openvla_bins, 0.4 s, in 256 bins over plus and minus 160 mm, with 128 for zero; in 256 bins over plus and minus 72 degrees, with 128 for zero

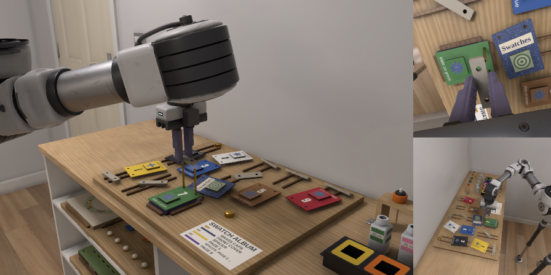R -54 38 883, 3 95 31, 77 -22 60, 17. Base. Camera 448, -2 -95 -32

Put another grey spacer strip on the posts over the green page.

125 135 128 128 128 128 0 128 128 128
